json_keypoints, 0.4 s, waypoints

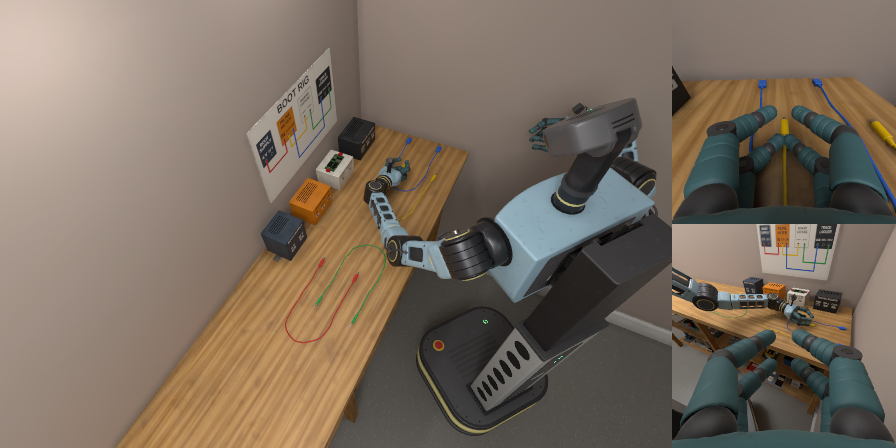R 361 -249 1082, 45 84 -31, 88 -47 0, 16, tips 19 -16 131, 19 16 131, -19 16 131, -19 -16 131. L 655 40 847, 51 -82 -24, -85 -53 0, 14, tips 19 15 131, 19 -15 131, -19 -6 132, -19 6 132. Base. Camera -252 635 1945, 56 -18 -80, -41 -91 -8
{"right": {"points": [307.0, -350.3, 1118.6, 344.8, -241.1, 1081.6, 376.4, -257.9, 1081.5], "thumb": [18.6, -16.1, 131.0], "index": [18.6, 15.9, 131.1], "middle": [-18.6, 15.9, 131.1], "ring": [-18.6, -15.9, 131.1]}, "left": {"points": [593.9, 138.5, 875.7, 640.9, 30.6, 846.6, 669.8, 48.6, 846.6], "thumb": [18.6, 15.3, 131.1], "index": [18.6, -15.0, 131.0], "middle": [-18.6, -6.0, 132.3], "ring": [-18.6, 6.1, 131.9]}, "base": [0.0, 0.0, 0.000]}

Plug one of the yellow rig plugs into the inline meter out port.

{"right": {"points": [305.9, -349.0, 1117.3, 344.8, -239.8, 1081.6, 376.8, -257.2, 1081.7], "thumb": [18.6, -16.5, 131.4], "index": [18.6, 16.3, 131.6], "middle": [-18.6, 16.3, 131.6], "ring": [-18.6, -16.3, 131.6]}, "left": {"points": [593.2, 142.0, 890.1, 640.1, 34.2, 860.8, 669.2, 52.3, 860.8], "thumb": [18.6, 14.8, 131.1], "index": [18.6, -14.2, 130.9], "middle": [-18.6, 15.3, 120.5], "ring": [-18.6, -14.0, 121.0]}, "base": [-0.1, 0.0, 0.000]}
